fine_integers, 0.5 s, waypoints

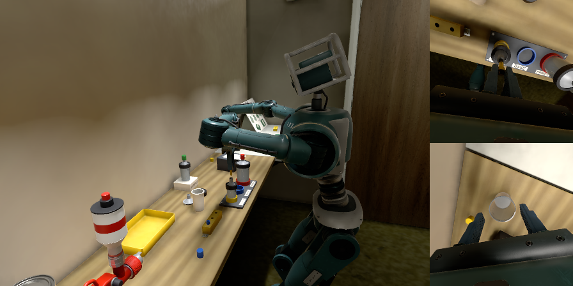R 559 -575 122, 7 -12 -99, -86 -50 0, 68. L 370 21 178, 0 0 -100, 1 -100 0, 14. Base. Camera 66 1090 606, 32 -91 -28, -95 -32 -5
55876,-57493,12223,26582,-15264,1795,6808,36991,2139,17843,-31405,-101,-20,1362,0,0,0

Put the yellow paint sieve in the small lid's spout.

55842,-57577,9662,26581,-15262,1793,6808,37139,2332,15648,-31408,-91,-25,1083,-6,9,0
